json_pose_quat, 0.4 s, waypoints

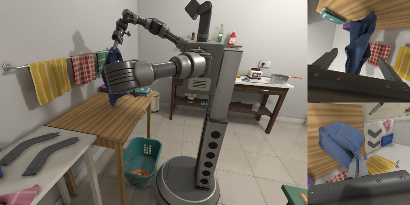R 675 -127 595, 11 57 -82, -10 82 56, 5. L 514 85 402, 56 -75 -34, 80 60 0, 110. Base. Camera 129 993 714, 18 -89 -42, -98 -21 2
{"right": {"position": [0.675, -0.127, 0.595], "rotation": [0.069, -0.031, 0.953, 0.295], "gripper": 0.005}, "left": {"position": [0.514, 0.085, 0.402], "rotation": [0.512, 0.367, 0.733, -0.256], "gripper": 0.110}, "base": [0.000, 0.000, 0.000]}

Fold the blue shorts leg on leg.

{"right": {"position": [0.674, -0.127, 0.596], "rotation": [0.069, -0.030, 0.952, 0.296], "gripper": 0.000}, "left": {"position": [0.513, 0.085, 0.402]}}
